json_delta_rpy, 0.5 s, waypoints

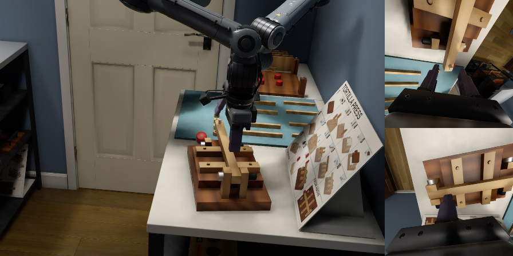R 580 -112 156, -1 1 -100, -90 45 1, 0. L 373 13 141, -31 -21 -93, -40 -86 33, 48. Base. Camera 1439 -830 759, -74 50 -45, 54 84 5

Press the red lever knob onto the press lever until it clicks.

{"right": {"position": {"x": 11.3, "y": -1.1, "z": -36.0}, "rotation": {"roll": -0.2, "pitch": -0.2, "yaw": -0.1}}, "left": {"position": {"x": -16.0, "y": -12.3, "z": -1.1}, "rotation": {"roll": 12.9, "pitch": 0.7, "yaw": 17.9}}, "base": {"forward": -0.1, "left": -0.1, "turn_left": 0.0}}
